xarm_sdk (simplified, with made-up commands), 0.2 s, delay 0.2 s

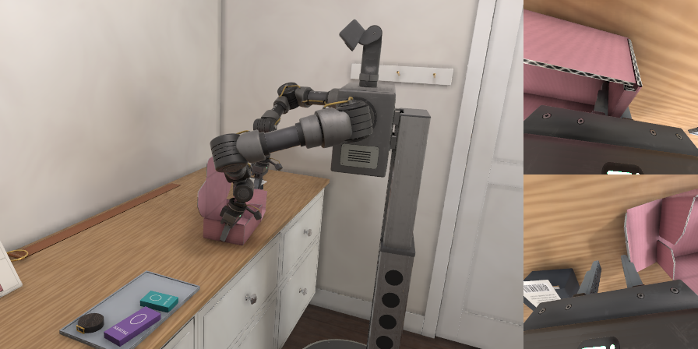R 495 -211 99, 15 5 -99, -1 100 4, 37. L 506 157 23, 35 0 -94, -1 100 0, 9. Base. Camera -19 1547 708, 26 -92 -28, -96 -28 4
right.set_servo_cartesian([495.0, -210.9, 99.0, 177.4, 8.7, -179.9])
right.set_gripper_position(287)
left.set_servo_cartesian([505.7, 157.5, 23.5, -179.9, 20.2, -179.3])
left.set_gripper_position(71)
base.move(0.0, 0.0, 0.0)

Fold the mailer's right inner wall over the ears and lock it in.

right.set_servo_cartesian([495.6, -170.9, 122.1, 180.1, 8.9, -179.3])
right.set_gripper_position(461)
left.set_servo_cartesian([505.7, 156.5, 19.5, -179.6, 21.2, -179.0])
left.set_gripper_position(0)
